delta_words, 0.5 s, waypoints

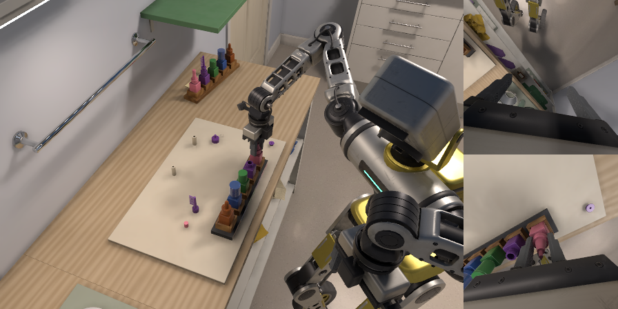R 98 933 966, 0 100 0, 61 0 79, 28. L 216 633 308, 0 100 0, 35 0 -94, 110. Base. Camera 1837, 1 70 71, 100 -1 0

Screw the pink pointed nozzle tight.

R right 0 cw 39 close 7 L right 0 B500500500
